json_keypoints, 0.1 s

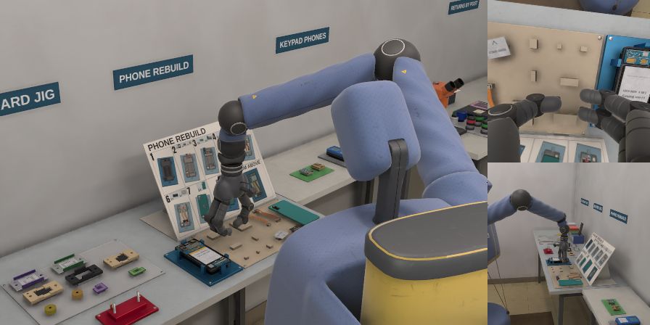R 760 6 52, -1 1 -100, -41 91 1, 24, tips 0 -22 159, 15 25 160, -15 25 160. Base. Camera -699 555 935, 85 -34 -40, -37 -93 1
{"arm": {"points": [760.4, 5.0, 172.3, 768.7, -14.6, 52.1, 750.7, 25.9, 52.4], "thumb": [0.0, -22.0, 158.6], "index": [15.2, 25.0, 160.4], "middle": [-15.2, 24.7, 160.4]}, "base": [0.0, 0.0, 0.000]}

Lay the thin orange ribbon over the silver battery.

{"arm": {"points": [791.6, -32.0, 171.8, 801.2, -50.1, 51.9, 782.3, -14.5, 51.8], "thumb": [0.0, -23.3, 158.3], "index": [15.2, 20.0, 160.4], "middle": [-15.2, 19.8, 159.9]}, "base": [-0.1, 0.1, 0.000]}
